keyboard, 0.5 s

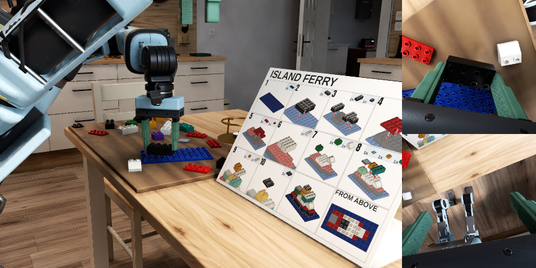R -5 -29 666, 0 100 0, 35 0 -94, 110. L -100 268 947, 0 100 0, -97 0 23, 62. Base. Camera 341, 0 25 97, 100 0 0

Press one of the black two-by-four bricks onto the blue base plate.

L> d10 f1 w96 q22 x11
